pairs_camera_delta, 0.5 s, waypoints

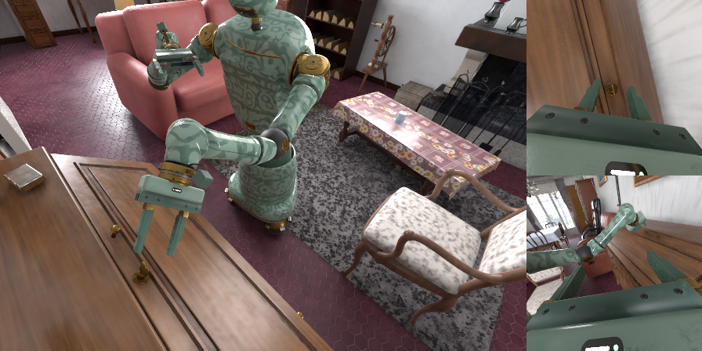R -251 -316 757, 43 72 -54, -89 24 -38, 110. L -194 129 442, -21 96 -20, -77 -29 -57, 46. Camera 1406, 6 -71 -70

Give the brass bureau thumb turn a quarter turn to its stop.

R: position x=-2 y=+37 z=+33 rotation rx=-0.3 ry=+0.0 rz=+0.3 | L: position x=+0 y=+0 z=+0 rotation rx=+0.0 ry=+0.4 rz=+0.2
